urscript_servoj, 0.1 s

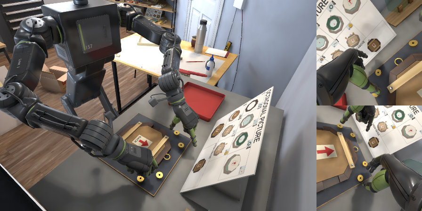R joints 67 39 -65 63 88 -59 -33, 625 -235 79, 0 0 -100, 67 74 0, 35, tips 15 21 125, 23 74 126, 6 69 124, -10 40 66, -21 39 60. L joints 77 6 -86 61 46 -65 62, 641 -18 80, 0 0 -100, -100 3 0, 72, tips 15 13 123, 15 -105 124, 6 -43 74, -10 -41 66, -21 -39 60. Torso joints 462. Base. Camera 876 -457 632, -50 59 -64, 75 67 4
servoj([1.1720, 0.6792, -1.1264, 1.1058, 1.5426, -1.0308, -0.5746]) # right
rq_move(161) # right
set_thumb([0.015, 0.021, 0.125]) # right
set_index([0.023, 0.074, 0.126]) # right
set_middle([0.006, 0.069, 0.124]) # right
set_ring([-0.010, 0.040, 0.066]) # right
set_little([-0.021, 0.039, 0.060]) # right
servoj([1.3500, 0.0965, -1.5067, 1.0565, 0.7977, -1.1417, 1.0770]) # left
rq_move(64) # left
set_thumb([0.015, 0.013, 0.123]) # left
set_index([0.015, -0.105, 0.124]) # left
set_middle([0.006, -0.043, 0.074]) # left
set_ring([-0.010, -0.041, 0.066]) # left
set_little([-0.021, -0.039, 0.060]) # left
set_torso([0.462])
set_base([0.000, 0.000, 0.0000])

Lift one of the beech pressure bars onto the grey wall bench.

rq_move(97) # right
set_thumb([0.015, -0.007, 0.124]) # right
set_index([0.019, 0.101, 0.125]) # right
set_middle([0.006, 0.045, 0.087]) # right
rq_move(66) # left
set_thumb([0.015, 0.012, 0.123]) # left
set_base([0.000, 0.000, -0.0002])
